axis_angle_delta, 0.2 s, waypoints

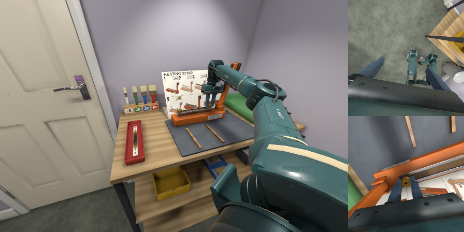R 425 -645 104, 0 0 -100, 51 86 0, 23. L 309 279 220, 0 0 -100, 0 -100 0, 110. Base. Head -42 29. Camera 96 -60 384, 65 -58 -49, -67 -74 0

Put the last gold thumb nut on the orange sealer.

right position: 0.1 -0.1 -0.1; rotation: 0.00 0.00 -1.00 20.0; gripper: 0.0
left position: 0.0 0.0 0.0
base: 0.0 0.0 0.0
